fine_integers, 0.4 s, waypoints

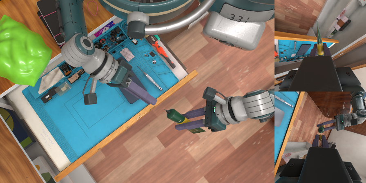R 358 -204 208, 29 76 -58, 14 57 81, 11. L 397 -103 124, 21 -63 -75, 94 -9 33, 20. Camera 474 -230 886, -19 -1 -98, -13 99 1
35812,-20449,20798,3870,26057,13188,1091,39737,-10330,12446,18975,15367,-3301,1981

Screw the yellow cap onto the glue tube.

36479,-18291,19593,3393,26025,13314,802,39740,-10308,12481,18974,15363,-3308,1301
